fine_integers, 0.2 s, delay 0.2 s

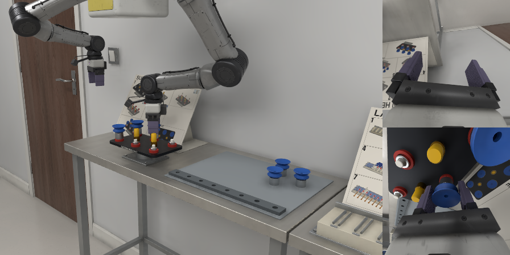R 108 27 104, 0 -1 -100, 51 86 -1, 49. L 24 474 231, 0 0 -100, 0 100 0, 94. Base. Camera -477 -1253 489, 49 83 -26, 86 -50 1
10839,2727,10394,8308,30268,-99,4912,2426,47434,23120,6,-31410,1,9400,0,0,0

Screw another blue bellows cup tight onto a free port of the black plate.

10893,2795,10395,17555,26086,70,3943,2439,47459,23129,6,-31411,-2,9400,-3,9,-2
